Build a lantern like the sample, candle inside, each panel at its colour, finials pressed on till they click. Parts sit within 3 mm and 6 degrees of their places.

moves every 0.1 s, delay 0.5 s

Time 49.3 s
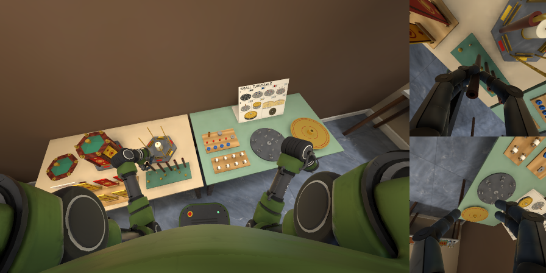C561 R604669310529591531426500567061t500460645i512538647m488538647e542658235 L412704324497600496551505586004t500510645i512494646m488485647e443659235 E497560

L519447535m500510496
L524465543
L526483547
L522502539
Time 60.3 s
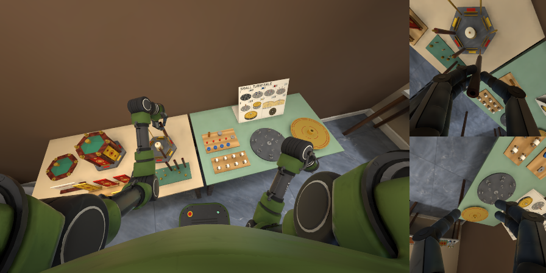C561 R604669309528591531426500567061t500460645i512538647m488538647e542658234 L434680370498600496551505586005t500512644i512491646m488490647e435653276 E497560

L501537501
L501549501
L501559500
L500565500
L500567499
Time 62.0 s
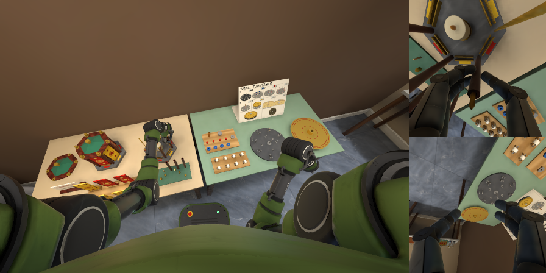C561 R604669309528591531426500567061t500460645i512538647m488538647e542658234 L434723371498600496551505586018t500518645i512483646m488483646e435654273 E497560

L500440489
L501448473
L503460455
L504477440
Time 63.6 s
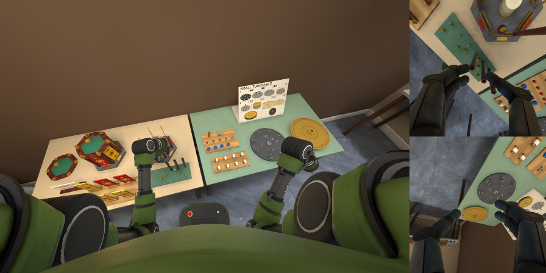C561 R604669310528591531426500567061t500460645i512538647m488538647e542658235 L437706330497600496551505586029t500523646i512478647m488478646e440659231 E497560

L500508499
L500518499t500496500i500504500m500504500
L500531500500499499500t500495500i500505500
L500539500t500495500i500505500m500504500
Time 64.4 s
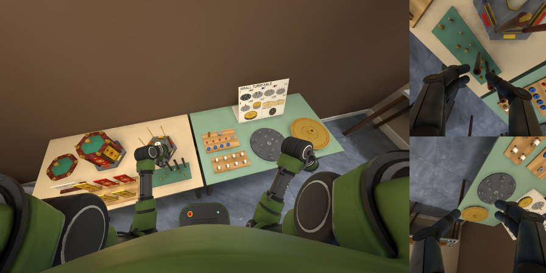C561 R604669310528591531426500567061t500460645i512538647m488538647e542658235 L437716328498600496551505586022t500519646i512481647m488481646e441658230 E497560

Lt500495500i500505500m500504500
Lt500495500i500505500m500504500
Lt500500499i500506500m500499500
Li500506500
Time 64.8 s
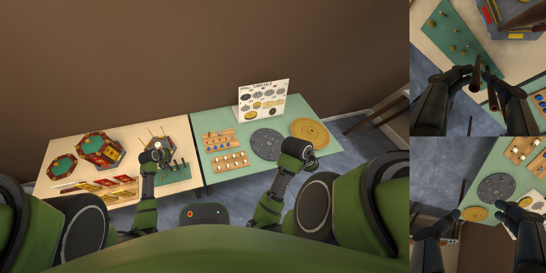C561 R604669310528591531426500567061t500460645i512538647m488538647e542658234 L437725328498600496551505586012t500514646i512486647m488484646e441658231 E497560

Lt500497499i500502499m500502499
L500498499t500493498i500502498m500505498
L500490499t500490497i500503498m500508498
L500480499t500490496i500505498m500509497
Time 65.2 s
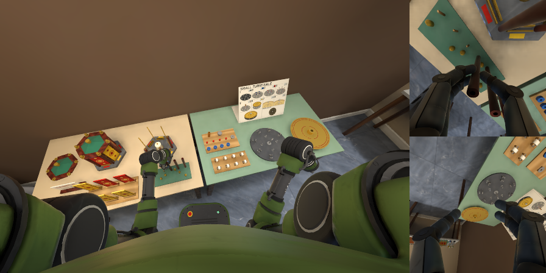C561 R604669310528591531426500567061t500460645i512538647m488538647e542658235 L437726328498600496551505586007t500512646i512490648m488486647e440658231 E497560

L499466500t500494498i500503499m500508498
L497456501
L490447505
L483442510t500494498m500508497
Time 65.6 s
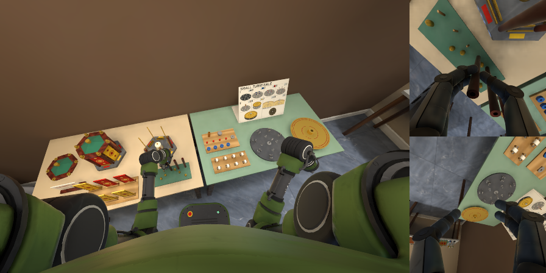C561 R604669310528591531426500567061t500460645i512538647m488538647e542658234 L437725328498600496551505586004t500510645i512492646m488485647e441658230 E497560

L475441516t500493497
L469442521i500504498m500509496
L465445524t500492496m500510496
L463447525t500493498i500503499m500509497
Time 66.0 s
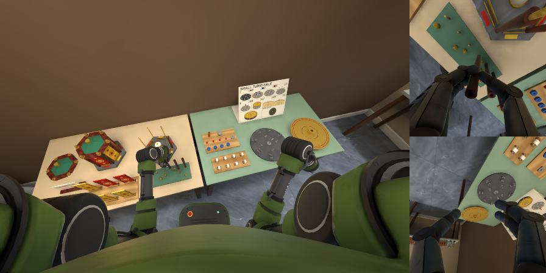C561 R604669310528591531426500567061t500460645i512538647m488538647e542658235 L436712329498600496551504586003t500509645i512493646m488486647e441658231 E497560

L462449527499500501500t500495498i500501499m500507497
L461451529
L459455533
L457460535
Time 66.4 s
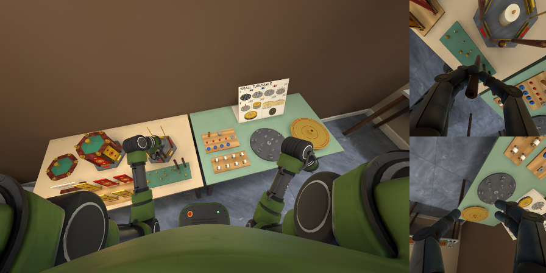C561 R604669310528591531426500567061t500460645i512538647m488538647e542658235 L427693335498600496551504586003t500509645i512493646m488486647e439659242 E497560

L454469538
L451479540
L450493541
L452505539
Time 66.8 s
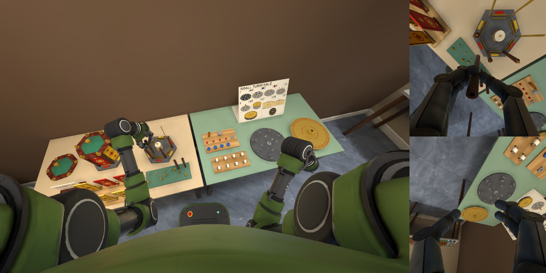C561 R604669309528591531426500567061t500460645i512538647m488538647e542658234 L414677345498600496551505586003t500509645i512492646m488486646e433658259 E497560

L464515530t500494497i500503499m500509497
L477518519t500493497i500504499m500510497
L489514508t500492497
L496508502
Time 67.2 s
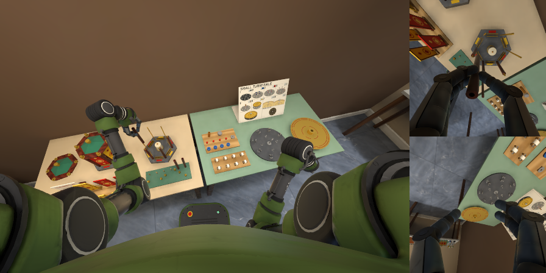C561 R604669309528591531426500567061t500460645i512538647m488538647e542658234 L399670359498600495551505586003t500509645i512492646m488486646e423652276 E497560

Lt500495498i500501500m500508497
L501500499
hold
Li500502499
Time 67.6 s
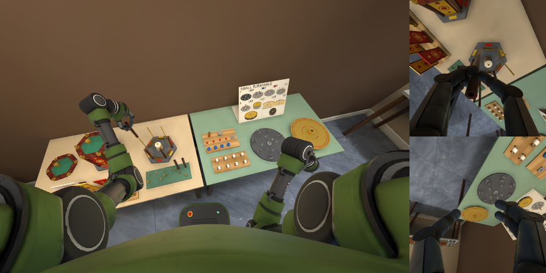C561 R605669309529591531426500567061t500460645i512538647m488538647e543658234 L389675367498600495551506586003t500509645i512493646m488486647e419648282 E497560

L501499499
L502500499
L503501499
L502503499
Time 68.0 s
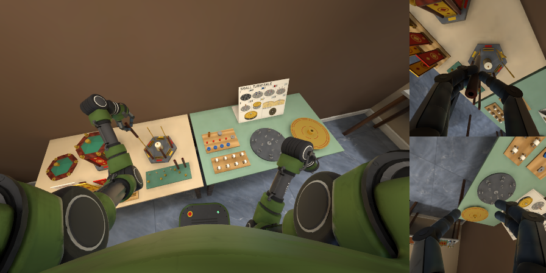C561 R605669309529591531426500567061t500460645i512538647m488538647e542658234 L388675367497600495551505586003t500509645i512492646m488486647e418648283 E497560

L501505499
L501506499
L501507499
L501507499
L500506498
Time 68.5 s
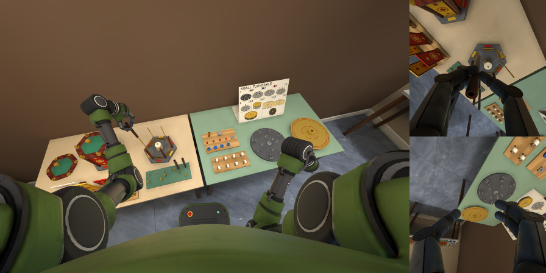C561 R605669309529591531426500567061t500460645i512538647m488538647e542658234 L389676367497600496551505586003t500509645i512493646m488486647e419648282 E497560

hold
hold
hold
L501499499
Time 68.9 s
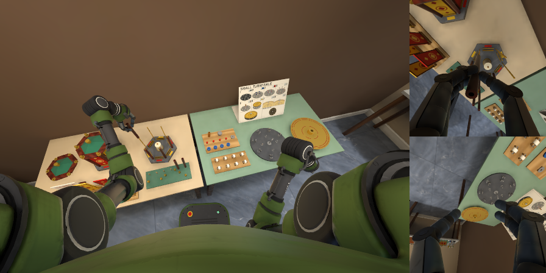C561 R605669309529591531426500567061t500460645i512538647m488538647e542658234 L389678367497600496551505586003t500509645i512493646m488486647e419649282 E497560

hold
L501501499
L500509500
L500521501
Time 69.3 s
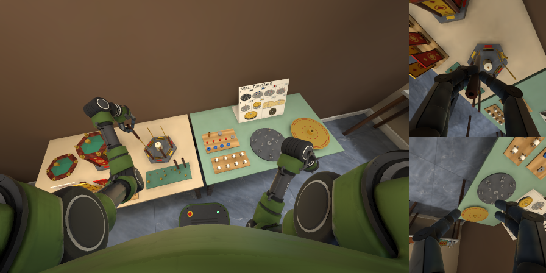C561 R605669309529591531426500567061t500460645i512538647m488538647e542658234 L389679367497600495551505586003t500509645i512493646m488486647e419649281 E497560

L499536501
L499548501
L499559500
L500565500m500510496
L501568499501500500500t500493497
L501566499i500503499m500511496
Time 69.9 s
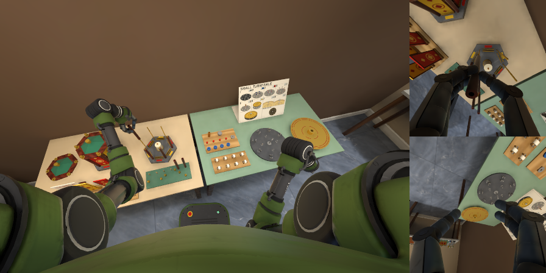C561 R605669309529591531426500567061t500460645i512538647m488538647e542658234 L389685368497600495551505586003t500509645i512493646m488486647e420649281 E497560

L501555499
L500541499t500495498i500502499m500508497
L500525499t500498499i500501500m500503499
L500513499t500501500i500499500m500499500
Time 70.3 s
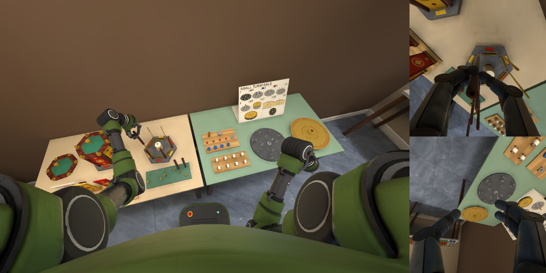C561 R605669309529591531426500567061t500460645i512538647m488538647e542658234 L389706368498600495551506586003t500509645i512493646m488486647e420650279 E497560

Lt500502500i500497500m500498500
L501499499t500503500i500496500m500497500
L501490499t500504500i500495500m500496500
L501478499t500511500i500485500m500489499
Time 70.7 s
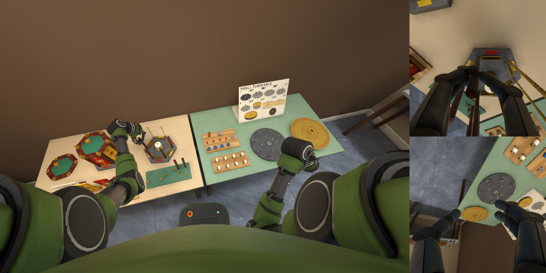C561 R605669309529591531426500567061t500460645i512538647m488538647e543658234 L389722368498600495551505586003t500509645i512493646m488486647e420650280 E497560

L500461499t500510500i500484500m500489499
L501449498t500508500i500490500m500495500
L505440496i500498500m500502500
L512440492
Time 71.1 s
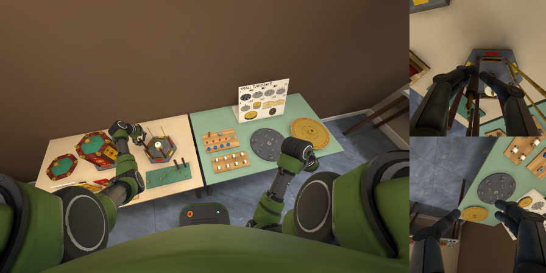C561 R605669309529591531426500567061t500460645i512538647m488538647e542658234 L389722368498600496551505586012t500513645i512488646m488481647e420650280 E497560

L527449483
L541462474
L553475467
L558484464
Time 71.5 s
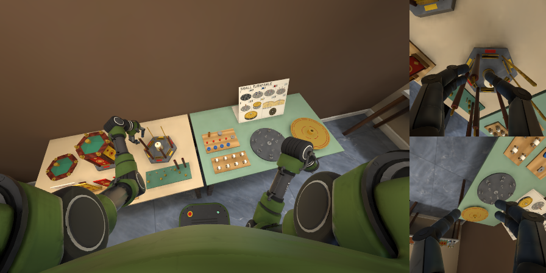C561 R605669309529591531426500567061t500460645i512538647m488538647e542658234 L389708368497600496551504586030t500522645i512476646m488475646e421651278 E497560

L560493463
L561500463
L559509463
L558516464500501499500
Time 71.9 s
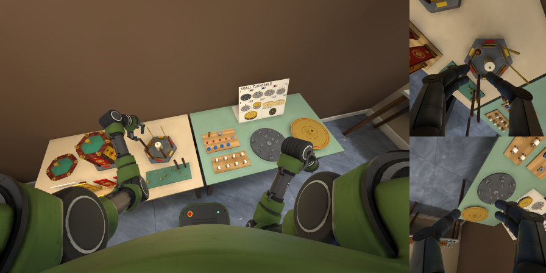C561 R605669309529591531426500567061t500460645i512538647m488538647e543658234 L400694361497600496551504586028t500523645i512478646m488477646e427654271 E497560

L557521465
L556524465
L554527466
L550529468
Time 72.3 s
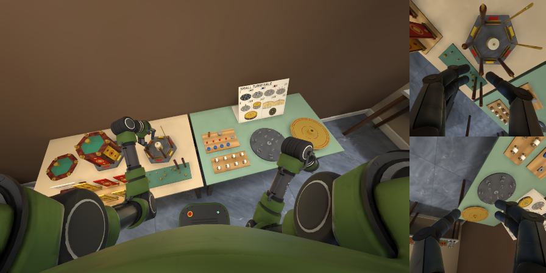C561 R604669309529591531426500567061t500460645i512538647m488538647e542658234 L419693349497600496551505586028t500523645i512478646m488477646e435658256 E497560

L539528475
L527524482
L514516490
hold
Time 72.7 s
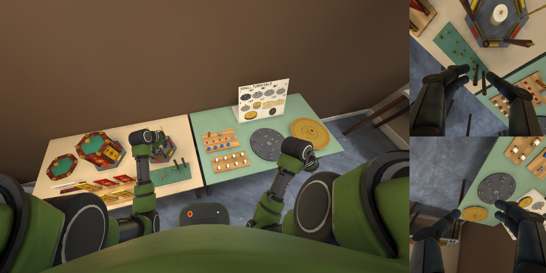C561 R604669309529591531426500567061t500460645i512538647m488538647e542658234 L440701337497600496551505586028t500523645i512478646m488477646e439659241 E497560

hold
hold
hold
L499508499
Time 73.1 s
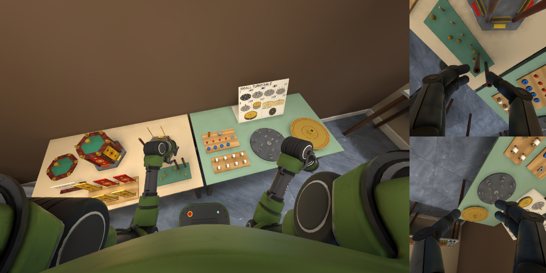C561 R604669310528591531426500567061t500460645i512538647m488538647e542658235 L449709331497600496552505586028t500523645i512478646m488478646e438659233 E497560

L499518499t500496500i500503500m500503500
L499532499m500504500
L499540499t500496500i500504500
L500538499t500496500i500504500m500504500
L500530499t500496500m500504500
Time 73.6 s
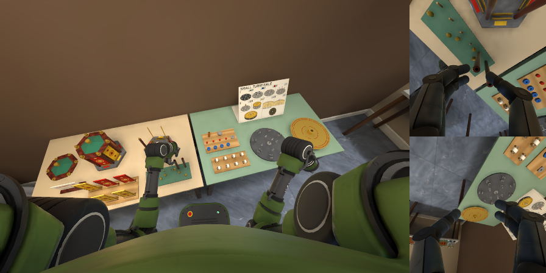C561 R604669310528591531426500567061t500460645i512538647m488538647e542658234 L449709331498600496552504586028t500523645i512478646m488478646e438659232 E497560

L500518499t500496500i500504500m500504500
Lt500496500i500504500m500504500
Lt500496500m500504500
Lt500496500i500504500m500504500
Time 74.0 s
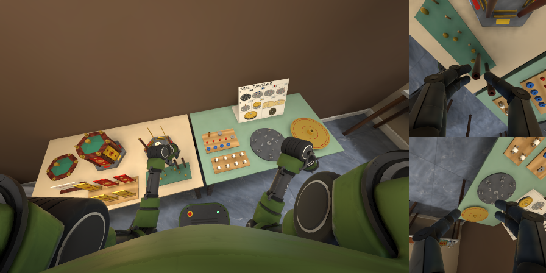C561 R604669310528591531426500567061t500460645i512538647m488538647e542658235 L449720331498600496552505586021t500519645i512481646m488481646e438659232 E497560

Lt500495500i500504500m500504500
Lt500501500i500501500m500499500
Lt500497498i500501499m500502499
L500498499t500494497i500503498m500504498
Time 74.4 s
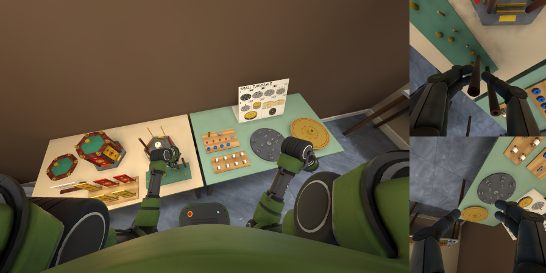C561 R604669310528591531426500567061t500460645i512538647m488538647e542658234 L449726331498600496552505586012t500514645i512486646m488485646e438659233 E497560

L500490499t500491496i500505498m500507498
L500479499m500506498
L499466500
L498455503
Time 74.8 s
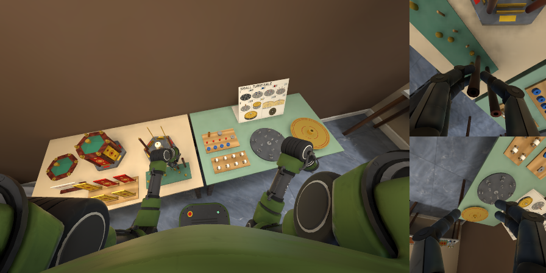C561 R604669310528591531426500567061t500460645i512538647m488538647e542658235 L449726331498600496552504586009t500513645i512487646m488487646e438659233 E497560

L493447512
L489443522
L484444532
L481445538
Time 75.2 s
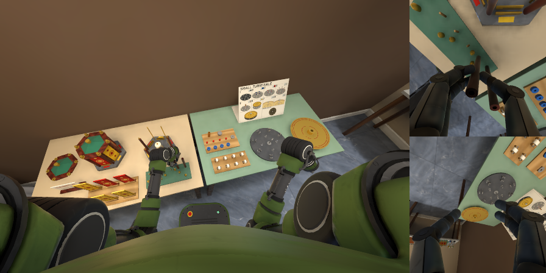C561 R604669310528591531426500567061t500460645i512538647m488538647e542658234 L449719331498600496552504586005t500510644i512487646m488488646e438659232 E497560

L479448542
L478449544
L478450544
L478451545
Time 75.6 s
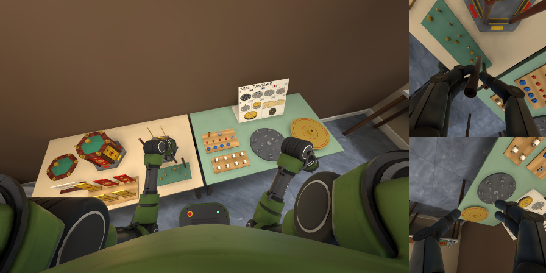C561 R604669310528591532426500567061t500460645i512538647m488538647e542658235 L446703337498600497552504586005t500510644i512487646m488488646e439659239 E497560

L477453546
L476457549500500501500
L474465553
L473475556
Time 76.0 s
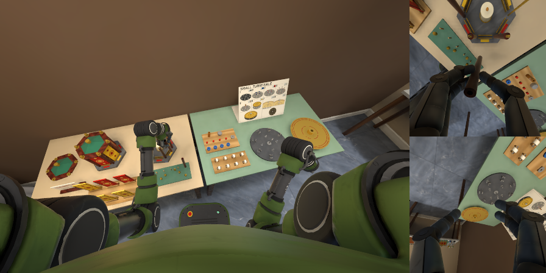C561 R604669309528591531426500567061t500460645i512538647m488538647e542658234 L438684353498600496552504586005t500510644i512487646m488488646e438658257 E497560

L472490557
L473504554
L479515542
L486519527
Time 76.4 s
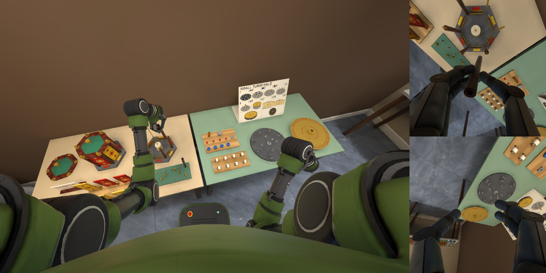C561 R604669309528591531426500567061t500460645i512538647m488538647e542658234 L430671370497600496552505586005t500510644i512487646m488488646e434653278 E497560

L494515513
L498508504
hold
hold
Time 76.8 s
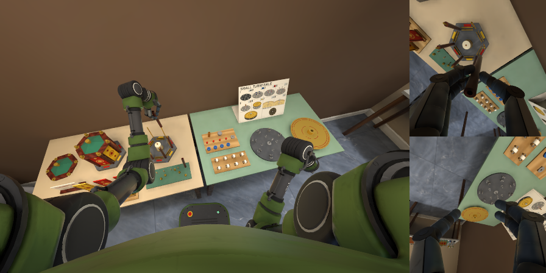C561 R604669309528591531426500567061t500460645i512538647m488538647e542658234 L423671386497600495552506586005t500510644i512487646m488488646e430644293 E497560

hold
hold
L499502496
L498504494
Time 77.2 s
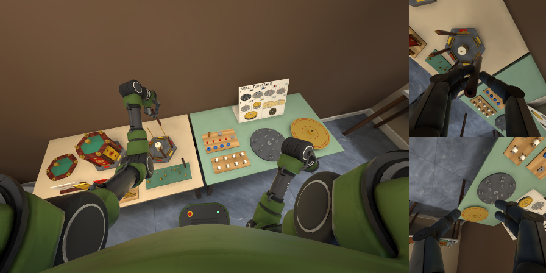C561 R604669309529591532426500567061t500460645i512538647m488538647e542658234 L421675390497600496552505586005t500510644i512487646m488488646e429643295 E497560

L498506494
L499507496
L500507498
L500508499
L500507499
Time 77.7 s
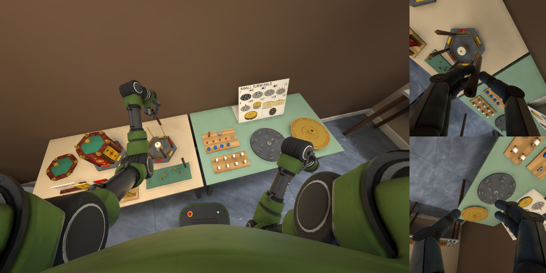C561 R604669309529591531426500567061t500460645i512538647m488538647e542658234 L421676389497600496552505586005t500510644i512487646m488488646e429643294 E497560

L500507499
hold
hold
hold
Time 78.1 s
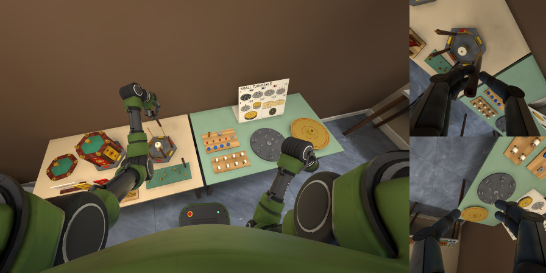C561 R604669309529591531426500567061t500460645i512538647m488538647e542658234 L421679388497600496552505586005t500510644i512487646m488488646e429644293 E497560

hold
L501509501
L502521503
L502537504
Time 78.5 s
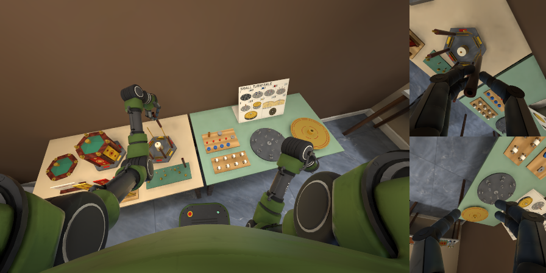C561 R604669309529591531426500567061t500460645i512538647m488538647e542658234 L421681388497600496552505586005t500510644i512487646m488488646e429644293 E497560

L502549503
L502559502
L501564500
L501566499
L500564499
